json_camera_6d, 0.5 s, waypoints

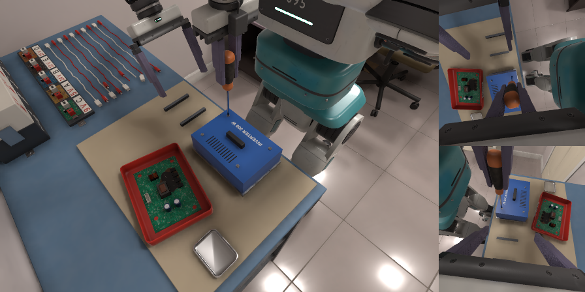R -98 -178 668, 38 79 48, -74 57 -35, 127. L 18 -168 591, 4 57 82, 77 -54 33, 29. Base. Camera 614, -5 -57 -82
{"right": {"position": [-0.098, -0.178, 0.668], "rotation": [0.554, 0.227, -0.801, -0.742, 0.571, -0.351], "gripper": 0.127}, "left": {"position": [0.018, -0.168, 0.591], "rotation": [-0.632, -0.624, 0.460, 0.774, -0.538, 0.334], "gripper": 0.029}, "base": [0.000, 0.000, 0.000]}

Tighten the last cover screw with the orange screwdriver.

{"right": {"position": [-0.098, -0.178, 0.668], "rotation": [0.553, 0.227, -0.802, -0.742, 0.571, -0.350], "gripper": 0.127}, "left": {"position": [0.018, -0.166, 0.594], "rotation": [0.416, -0.763, 0.494, 0.908, 0.319, -0.271], "gripper": 0.000}, "base": [0.000, 0.000, 0.000]}
